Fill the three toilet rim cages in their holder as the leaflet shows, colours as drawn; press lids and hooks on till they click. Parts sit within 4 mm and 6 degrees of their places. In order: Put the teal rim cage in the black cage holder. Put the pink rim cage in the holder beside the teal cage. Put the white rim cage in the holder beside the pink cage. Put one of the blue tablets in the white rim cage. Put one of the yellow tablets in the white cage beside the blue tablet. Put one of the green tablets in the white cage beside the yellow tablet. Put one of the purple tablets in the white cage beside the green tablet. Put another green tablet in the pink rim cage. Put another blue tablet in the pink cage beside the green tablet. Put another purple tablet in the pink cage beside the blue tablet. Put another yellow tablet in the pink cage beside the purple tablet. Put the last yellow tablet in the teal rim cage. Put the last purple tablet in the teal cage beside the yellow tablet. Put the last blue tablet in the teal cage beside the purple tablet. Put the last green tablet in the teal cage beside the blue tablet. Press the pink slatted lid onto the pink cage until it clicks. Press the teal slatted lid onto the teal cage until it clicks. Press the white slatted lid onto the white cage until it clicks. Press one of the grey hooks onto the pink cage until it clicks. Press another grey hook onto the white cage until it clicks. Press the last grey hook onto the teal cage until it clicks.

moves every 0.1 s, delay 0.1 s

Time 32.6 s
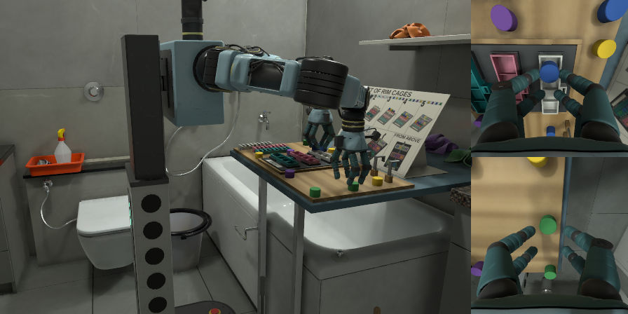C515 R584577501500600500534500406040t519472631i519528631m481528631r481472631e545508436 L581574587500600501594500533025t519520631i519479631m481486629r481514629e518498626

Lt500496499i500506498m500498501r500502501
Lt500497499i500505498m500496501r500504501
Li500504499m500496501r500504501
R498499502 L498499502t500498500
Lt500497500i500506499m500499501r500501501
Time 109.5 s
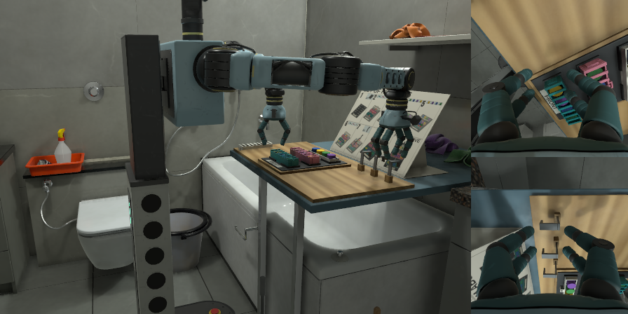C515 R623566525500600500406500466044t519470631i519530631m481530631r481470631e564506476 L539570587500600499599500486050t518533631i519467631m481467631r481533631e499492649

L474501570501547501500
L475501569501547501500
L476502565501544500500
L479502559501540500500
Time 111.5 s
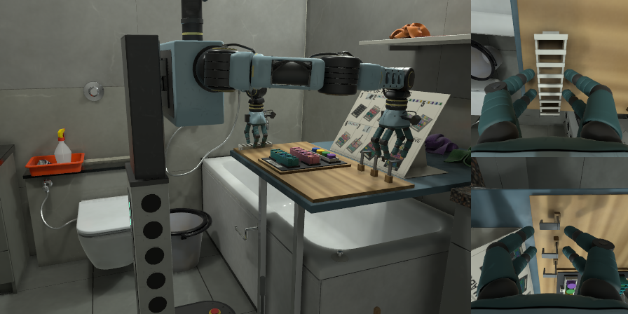C515 R622566526500600500406500466044t519470631i519530631m481530631r481470631e564506476 L525582631500600500540500408042t518529631i519471631m481472631r481529631e461501664

Lt500499501i500500501m500499501r500501501
Lt500490497i500517495m500517495r500482495
L500501499500499500500t500478491i500535484m500535484r500465484
L505496494500495500500t500471486i500544475m500544474r500456475
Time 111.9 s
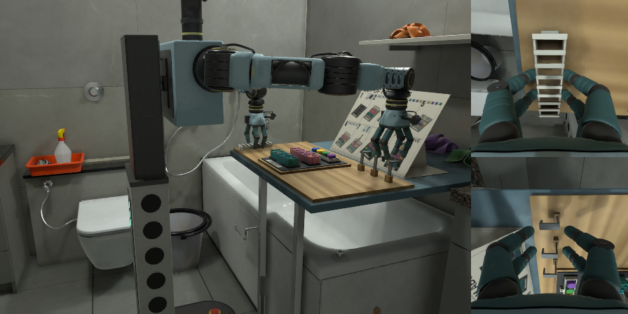C515 R622566525500600500406500466044t519470631i519530631m481530631r481470631e564506476 L525583631500600500540500408034t518525630i519475631m481475631r481525631e461501664

L513490487500489500500t500473488i500542477m500542476r500459477
L525481477500481500500t500474489i500541477r500460478
L536473467500473500500t500475490m500541477
L545469459500467500500i500541478r500461479
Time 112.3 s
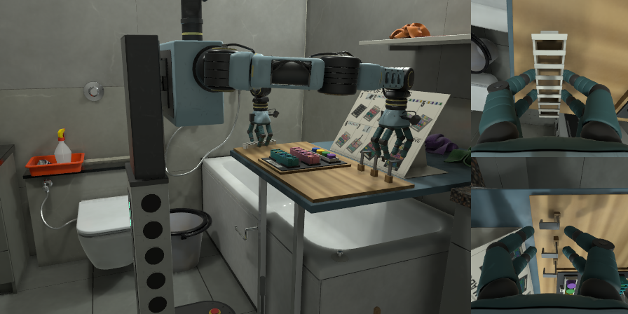C515 R622566526500600500406500466044t519470631i519530631m481530631r481470631e564506476 L531579626500600500554500416032t518524630i519475630m481476631r481524630e467500664

L550469455500463500500
L552476453500462499500
L552484452500461499500t500476490i500540478m500540478
L552490451500460499500
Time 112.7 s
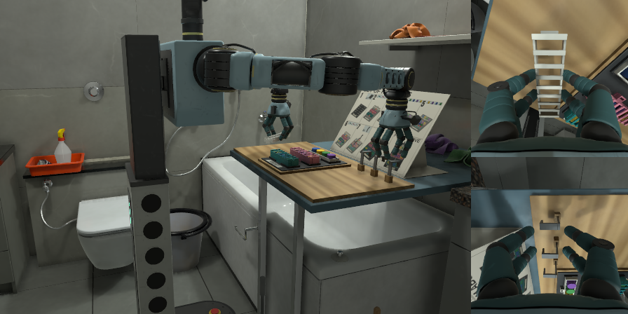C515 R623567526500600500406500466044t519470631i519530631m481530631r481470631e564506476 L546571613499600500581501441032t518524630i519475631m481476631r481524630e487495657

L552492451500460499500
L552492452500460499500e551499452
L552492453500461499500e546500448
L549493456500463498500
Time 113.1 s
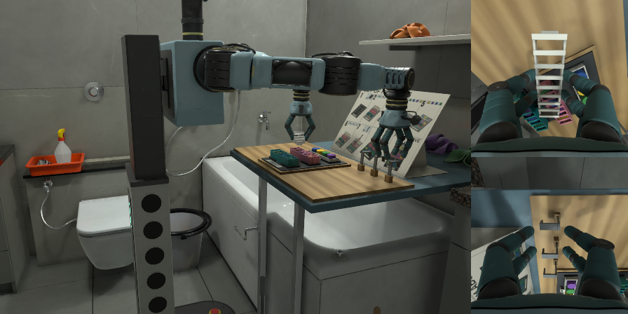C515 R623566525500600500406500466044t519470631i519530631m481530631r481470631e564506476 L567567594498600500600502491032t518524630i519475630m481476631r481524630e506495643

L544495460500467498500
L533503470500474498500
L523513479500482498500
L512520490500490498500
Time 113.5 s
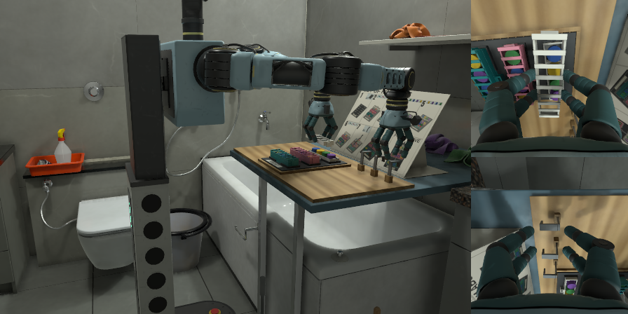C515 R623567525500600500406500466044t519470631i519530631m481530631r481470631e564506475 L581567581499600500596501528032t518524630i519475630m481476631r481524630e518496625

L505521497
L500516501
L499509502
hold
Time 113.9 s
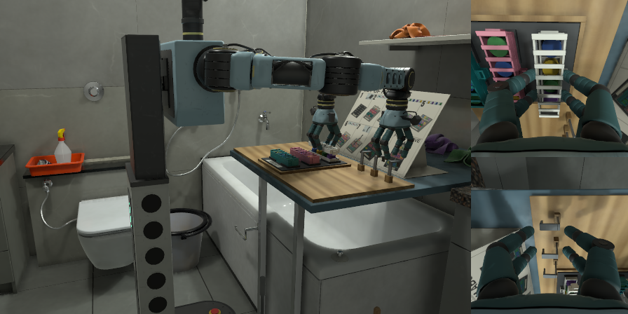C515 R623567525500600500406500466044t519470631i519530631m481530631r481470631e564506475 L583573579500600500594500534032t518524630i519475630m481476631r481524630e521500620

hold
hold
L499500501
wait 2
L499500501500499501500
L500500502499499501500
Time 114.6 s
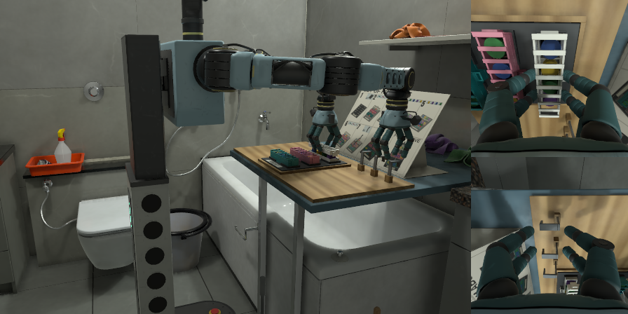C515 R623567525500600500406500466044t519470631i519530631m481530631r481470631e564506475 L584574579500600500594500534032t518524630i519475630m481476631r481524630e521500620

L500502501
L500503501499500501500
L499505501
L499507501
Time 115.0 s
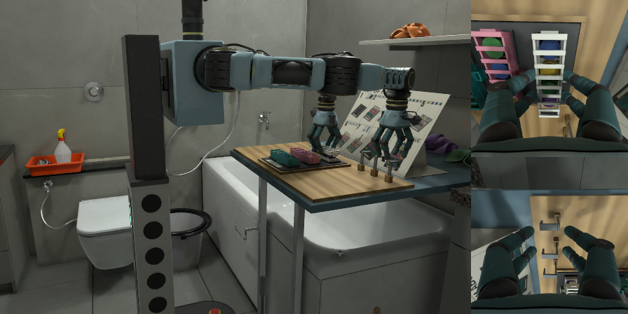C515 R623567525500600500406500466044t519470631i519530631m481530631r481470631e564506475 L584575580499600499594501534032t518524630i519475630m481476631r481524630e521501620

L498507500
L498505500
hold
hold
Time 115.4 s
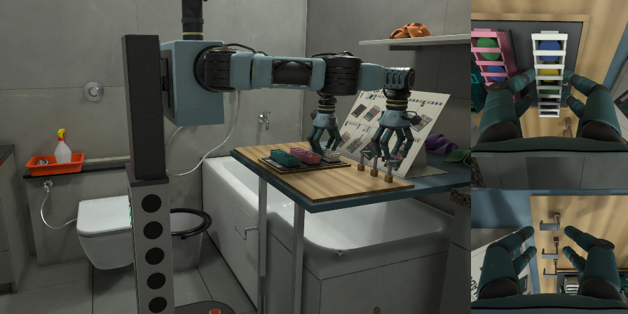C515 R623567525500600500406500466044t519470631i519530631m481530631r481470631e564506475 L584577580498600499594502534032t518524630i519476630m481476631r481524630e521503619

L499500501t501476491m500541477
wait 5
L498500501
hold
hold
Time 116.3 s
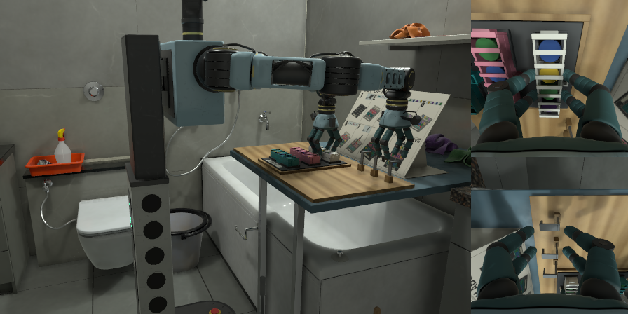C515 R623567525500600500406500466044t519470631i519530631m481530631r481470631e564506475 L584577580498600499594502534032t519524630i519476630m481476631r481524630e521503619

L498503501
L498506501
L498508501
L499510501
hold
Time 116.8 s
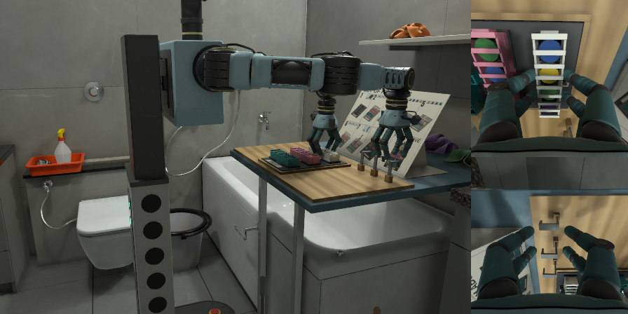C515 R622566525500600500406500466044t519470631i519530631m481530631r481470631e564506476 L584578580499600499594501534032t519524630i519476630m481476630r481524630e521503619

Lt500475490i500540479m500540479
hold
hold
R500508502 L499505502t500487496i500522492m500522492r500478492
R500515502500501500500t500506500i500494500m500495500r500506500 L499502502t500501500i500501500m500501500r500501500
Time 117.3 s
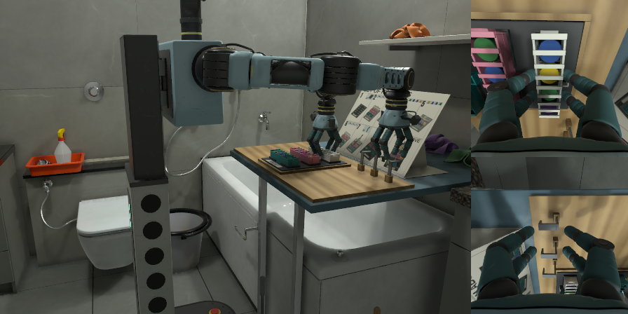C515 R622566525500600500406500466044t519470631i519530631m481530631r481470631e564506476 L584578580499600499594501534032t519524630i519476630m481476630r481524630e521504619

R500518502t500512500i500488500m500488500r500512500 L499501501t500502500i500498500m500498500r500502500
R499515502t500512500i500488500r500512500 Lt500504500i500496500m500496500r500504500
R499509501t500504499i500493498m500494499r500506498 L498501501t500506500i500495500m500495500r500506500
Rt500513494i500476490m500481492r500520491 L498499501t500506501i500495500m500494500r500506500
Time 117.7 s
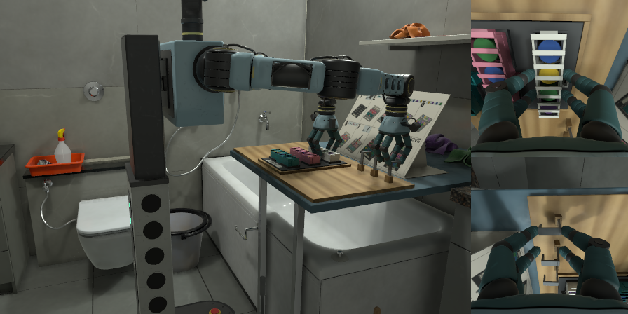C515 R623572526500600500406500467030t519478632i519524632m481521631r481479631e564508477 L584578580498600499594502534038t519526630i519472631m481472631r481526630e521503619

R498501500t500523489i500461479m500468483r500532482 L496493503m500496500
Rt500526487i500457475m500466479r500533479 L494486506t500506501i500494500m500494500r500507500
R499496501t500527487i500457474m500478485r500522485 L489482513t500507501i500493501m500493501r500507501
R499491501t500526487m500479486r500520486 L483480521
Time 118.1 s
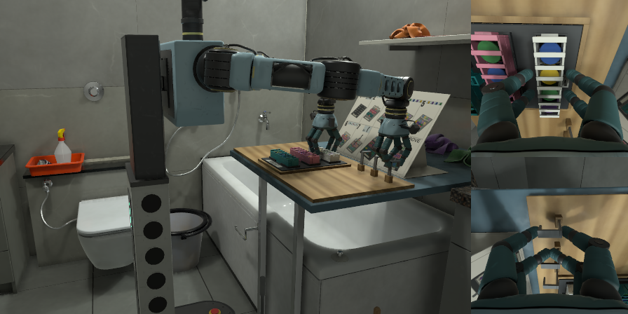C515 R623573526500600500406500467027t519479630i519523631m481506625r481495624e564509477 L583576581499600499594502534050t519533631i519467631m481467631r481532630e521502621

R499481501t500525488i500458475r500520487 L475479532t500505500i500495500m500495500r500505500
R497472502i500459476m500480487 L468478540500500500500i500497500r500503500
R492467508 L463477547
R484469516 L460475550501500500500
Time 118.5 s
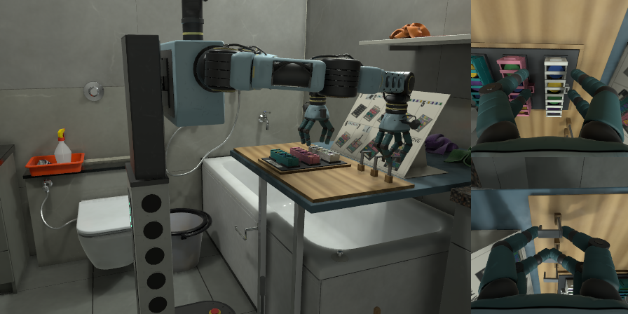C515 R623568526500600500406500467027t519480630i519523631m481506625r481495624e564507476 L577569590499600499594501534063t519540631i519461631m481461631r481539631e514497632

R473478528 L459475552e456482542
R462487540 L459475551e454486538
R453493550 L461476548e455489532
R448496556 L465479544
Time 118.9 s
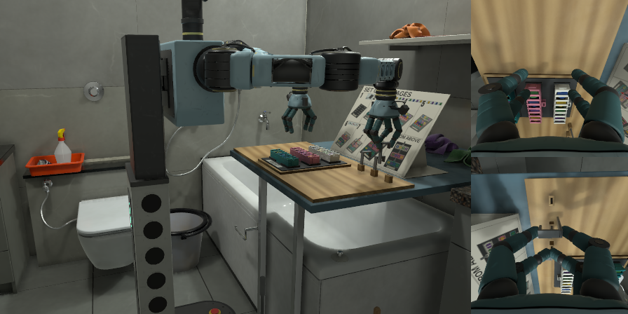C515 R615560534500600500406500467027t519480630i519523631m481506625r481495624e564503476 L563561607501600500594500534064t519540631i519460631m481460631r481539631e499491648

R446497558 L473484534
R445497559 L481489524
R445497559 L489493513
R446497558
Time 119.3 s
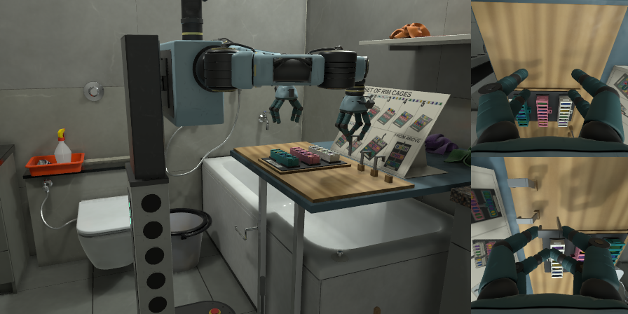C515 R597558554500600499406500467027t519480630i519523631m481506625r481495624e565503485 L554555620500600499594500535064t519540631i519460631m481460631r481539631e486489656

R449497554t500524489i500458475r500519487 L498498501501500500500
R453498549
R463502538
R474507526
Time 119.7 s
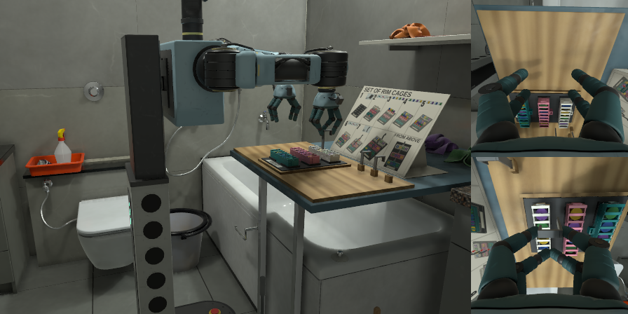C515 R582558572500600499406500467027t519480630i519523631m481506625r481495624e563503499 L552554622500600500594500534064t519540631i519460631m481460631r481539631e485489657

R486510514
R494510505
R498507500
R499505498
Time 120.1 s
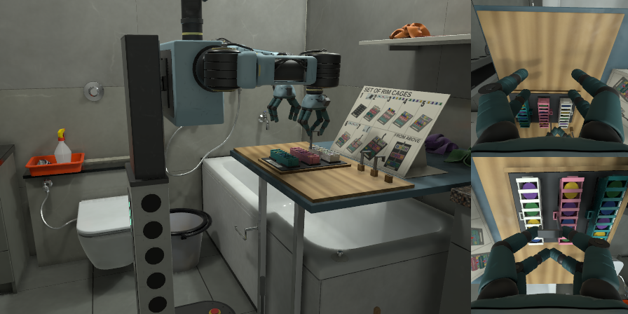C515 R573561582500600500406500467027t519480630i519523631m481506625r481495624e561504506 L552554622500600500594500534064t519540631i519460631m481460631r481539631e485489657

hold
hold
hold
hold
hold
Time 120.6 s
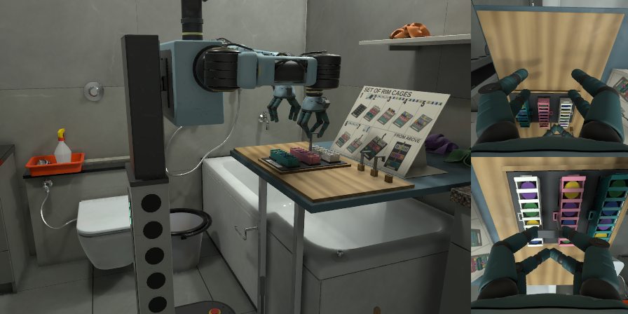C515 R573562581500600500406500467027t519480630i519523631m481506625r481495624e561505506 L552554622500600500594500534064t519540631i519460631m481460631r481539631e485489657

R500499498
L500499497
R500499498
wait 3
R500500498502500500500
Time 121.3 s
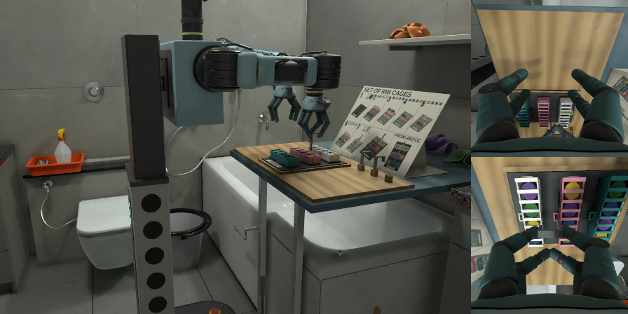C515 R574562581500600500406500467027t519480630i519523631m481506625r481495624e562505505 L553554622500600500594500534064t519540631i519460631m481460631r481539631e485489657

R501501497504499500500
R501503497
R500505497
R500508498
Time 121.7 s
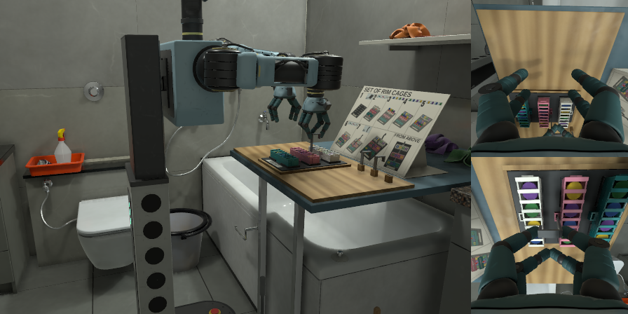C515 R574563581500600503406501466027t519480630i519523631m481506625r481495624e562506503 L553554622500600500594500534064t519540631i519460631m481460631r481539631e485489657

R500510499
R500510499
R499508499
hold
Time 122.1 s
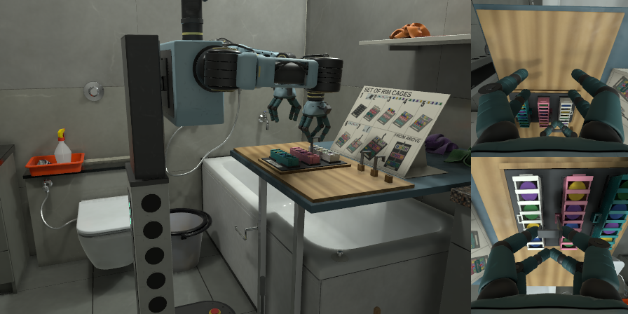C515 R574566581500600503406501466027t519480630i519523631m481506625r481495624e562507503 L553554622500600500594500534064t519540631i519460631m481460631r481539631e485489657

hold
hold
hold
R499503499i501458474
R499506499
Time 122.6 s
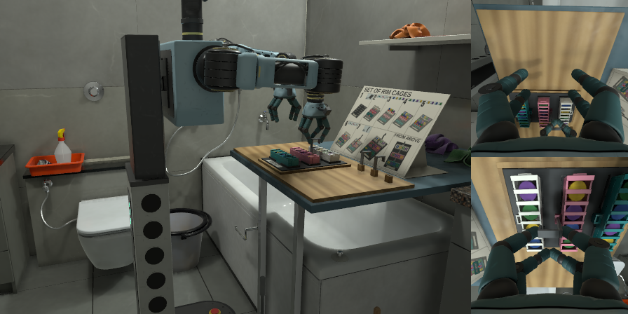C515 R574567581500600503406501466027t519480630i519523631m481506625r481495624e562508503 L553554622500600500594500534064t519540631i519460631m481460631r481539631e485489657

R499508498
R500508498
R500507498
R499507499t499526488i501458473m500478485r500521485
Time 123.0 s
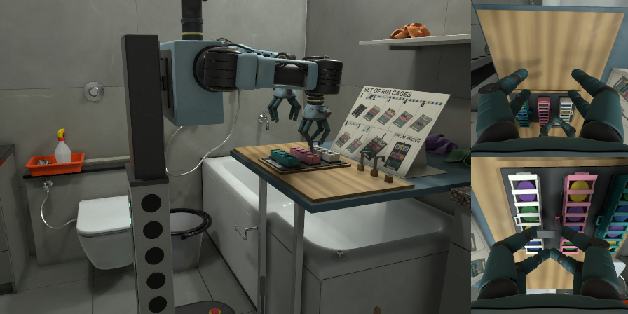C515 R574569581500600503406501466027t519479630i519522630m481506625r481495624e562508503 L553554622500600500594500534064t519540631i519460631m481460631r481539631e485489657

Rt499528488i501459474r500522485
Ri501460475
Ri501460475
R499505498t501529487
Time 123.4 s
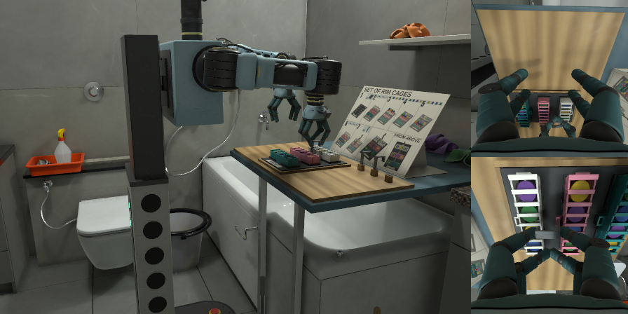C515 R574569581500600503406501466027t518477630i519520629m481506625r481496624e562509504 L553554622500600500594500534064t519540631i519460631m481460631r481539631e485489657

hold
hold
hold
R498506499
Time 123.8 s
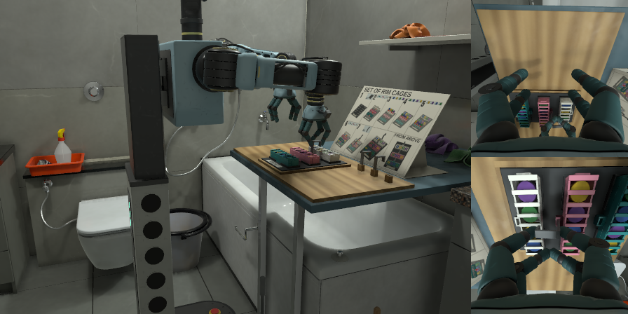C515 R574569581500600503406501466027t519477630i519520629m481506625r481496624e562509504 L553554622500600500594500534064t519540631i519460631m481460631r481539631e485489657

R498507499
hold
R499507498i501461477
hold
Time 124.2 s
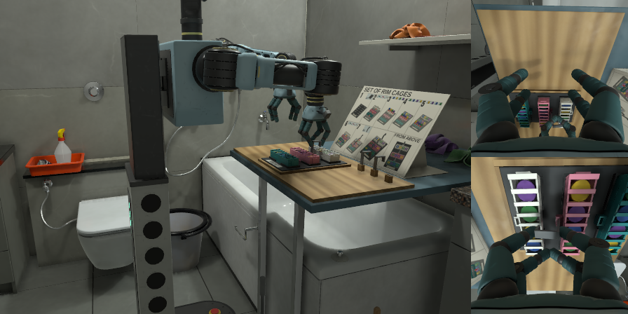C515 R574570581500600503406501466027t519476630i519519629m481506625r481496624e562509504 L552554622500600500594500534064t519540631i519460631m481460631r481539631e485489657

hold
R499507498 L500500499
R499508498
hold
R499509498t499531486
hold
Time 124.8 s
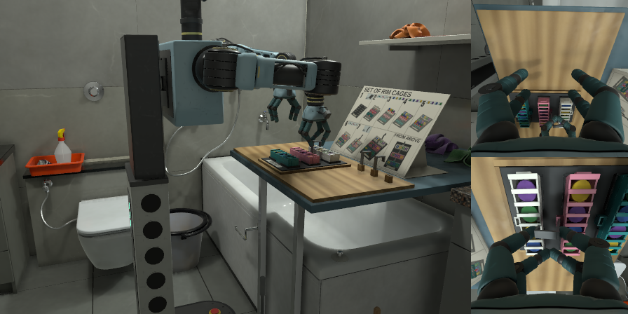C515 R574570581500600503406501466027t519476630i519519629m481506625r481496624e562509504 L552554622500600500594500534064t519540631i519460631m481460631r481539631e485489657

hold
R498509498
R498510498
R499511498
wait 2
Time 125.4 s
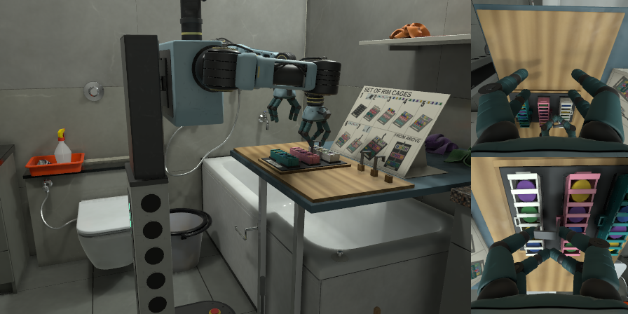C515 R574570581500600502406501466027t518476630i519519628m481506625r481496624e562509504 L552554622500600500594500534064t519540631i519460631m481460631r481539631e485489657

R497511497
R496510497
R496510497
R495510496
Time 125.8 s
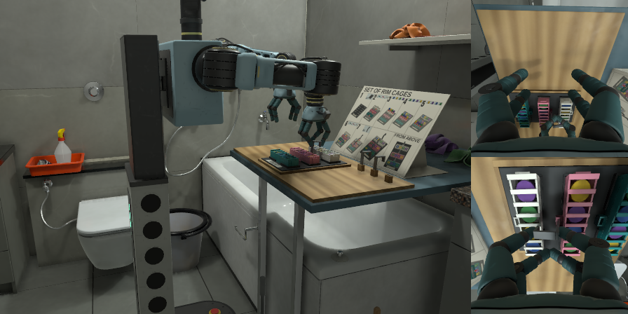C515 R574570581500600502406501466027t518475630i519518628m481506625r481496624e562509504 L553554622500600500594500534064t519540631i519460631m481460631r481539631e485489656

R495509496
R495509496
hold
hold
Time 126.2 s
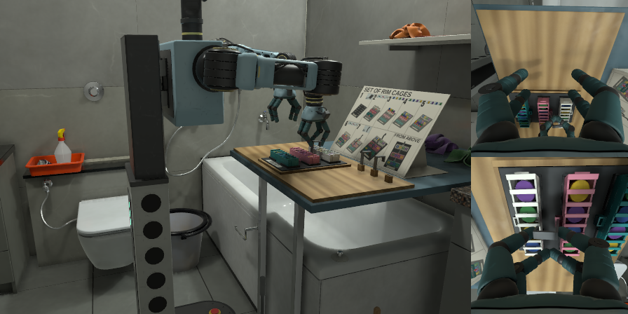C515 R574570581501600503406502466027t518475630i519518628m481506625r481496624e562509504 L553554622500600500594500534064t519540631i519460631m481460631r481539631e485489657

R495509497
R494509496
R493509496
R494509496
hold
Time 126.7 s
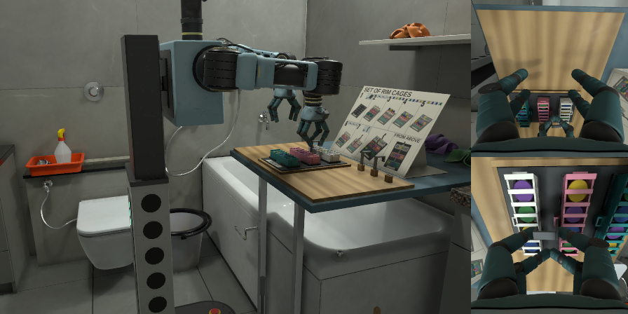C515 R573570581501600503406502466027t518475630i519517628m481506625r481496624e562509503 L553554622500600500594500534064t519540631i519460631m481460631r481539631e485489657

hold
hold
R499506498t500518495i500480492m500488494r500512494
R503503499t500501500i500501500m500499500r500499500
R503502499t500498500i500502500m500502500r500498500
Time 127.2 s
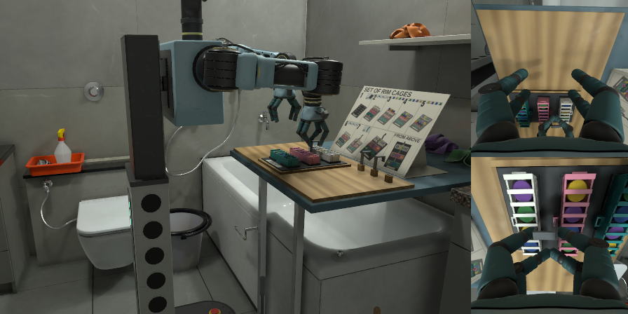C515 R573570580502600503406503466027t518474630i519517628m481506625r481496624e562509503 L553554622500600500594500534064t519540631i519460631m481460631r481539631e485489657

R502502499t500496500i500503500m500504500r500496500
Rt500494500i500506501m500514502r500487502
R500499499t500494500i500509502m500517504r500483504
R500495499t500499501i500510503m500516504r500483505
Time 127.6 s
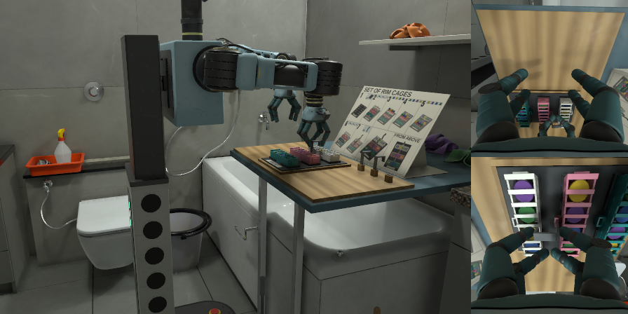C515 R574570581500600503406501466036t518470630i519522628m481511626r481490626e562509503 L553554622500600500594500534064t519540631i519460631m481460631r481539631e485489657

R499489499t501502501i500506502m500512503r500487504
R499483499i500502501r500492502
R501479498m500505501r500495501
R507478494t500501500
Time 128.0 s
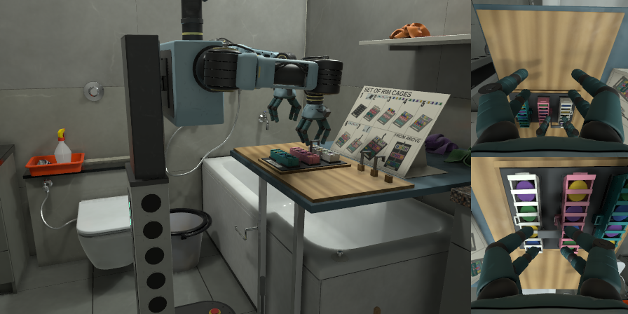C515 R574567581500600503406501466045t519469631i519530631m481527630r481473631e562508503 L553554622500600500594500534064t519540631i519460631m481460631r481539631e485489657

R516481487
R531489478499500500500
R545497470
R556503463498500500500
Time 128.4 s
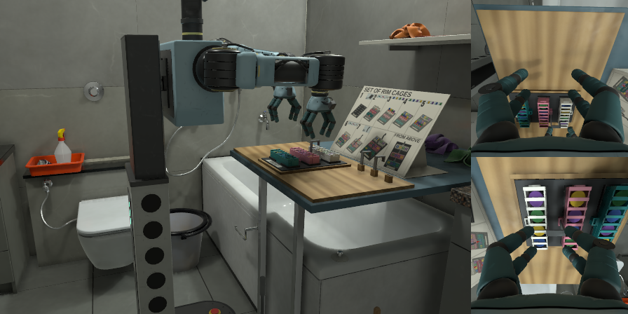C515 R579561577500600503406501466044t519470631i519530631m481530631r481471631e563505500 L553554622500600500594500534064t519540631i519460631m481460631r481539631e485489657

R561505459r500499500
R560505460498500499500
R555505463
R542506471
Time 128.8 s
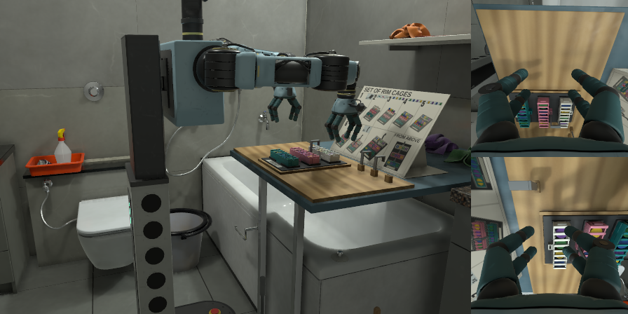C515 R596562566499600502406499466044t519470631i519530631m481530631r481470631e564505496 L553554622500600500594500534064t519540631i519460631m481460631r481539631e485489657

R529507479499500499500
R516508488
R507507495
R501505498
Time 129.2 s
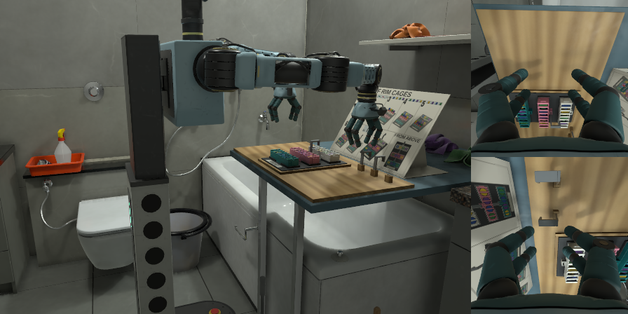C515 R611565556499600500406499466044t519470631i519530631m481530631r481470631e564506496 L553554622500600500594500534064t519540631i519460631m481460631r481539631e485489657

R499503499
R499502499
hold
hold
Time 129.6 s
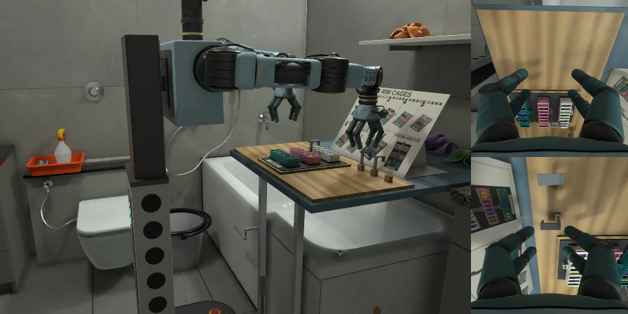C515 R612566556500600500406500466044t519470631i519530631m481530631r481470631e564507496 L553554622500600500594500534064t519540631i519460631m481460631r481539631e485489657

hold
hold
hold
R498499499
hold
hold
R498500499
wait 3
R498507499
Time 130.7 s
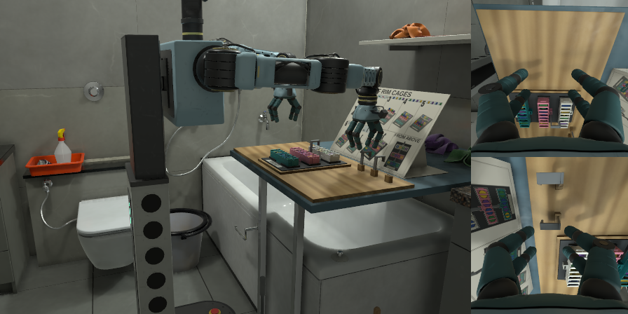C515 R612567556500600500406500466044t519470631i519530631m481530631r481470631e564507496 L553554622500600500594500534064t519540631i519460631m481460631r481539631e485489657

R497513498t500506500i500494500m500495500r500506500
R497516498t500512500i500488500m500488500r500512500
R498514498t500512500i500488500
R499509499t500504499i500494499m500494499r500506499
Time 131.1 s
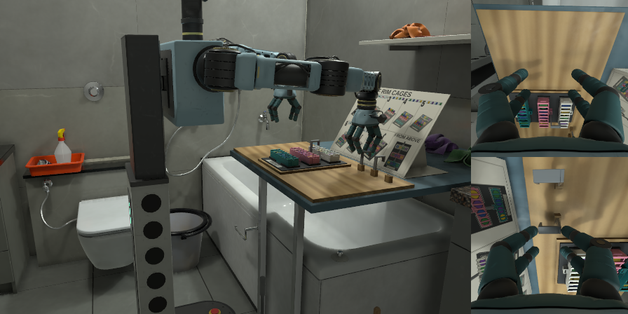C515 R611571556500600500406500466031t519477631i519524631m481523631r481477631e564509496 L553554622500600500594500534064t519540631i519460631m481460631r481539631e485489657

Rt500514494i500478491m500481492r500519492
R499502499t500524488i500463480m500468482r500532482
Rt500528485i500459475m500466478r500534478
R499497499t500529486i500457474m500476484r500525484
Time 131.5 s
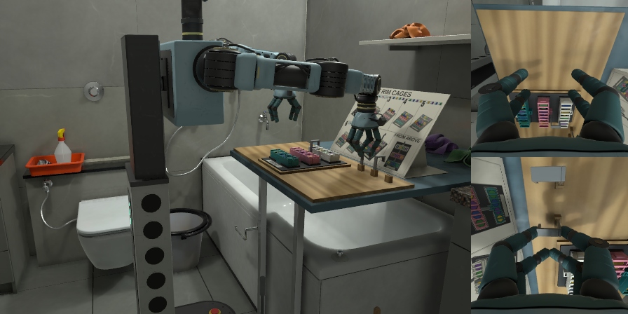C515 R611573556500600500406499466024t519480630i519521630m481505624r481495625e563510497 L553554622500600500594500534064t519540631i519460631m481460631r481539631e485489657

R499491499m500477485r500523485
R499481499i500457474
R499474500t500526488i500458474
R495477506i500459475m500478485r500522485
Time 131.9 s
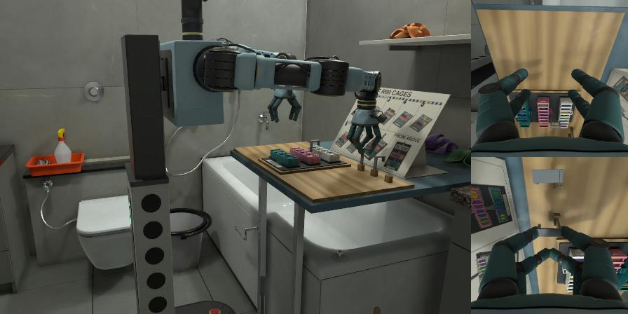C515 R611569556500600500406500466024t519482629i519521630m481505625r481495625e564509496 L553554622500600500594500534064t519540631i519460631m481460631r481539631e485489657

R490484514t500525489i500459476m500479486r500521486
R482489526i500460477m500480487r500521487
R476489536
R470488546t500525489i500461478m500481488r500520488
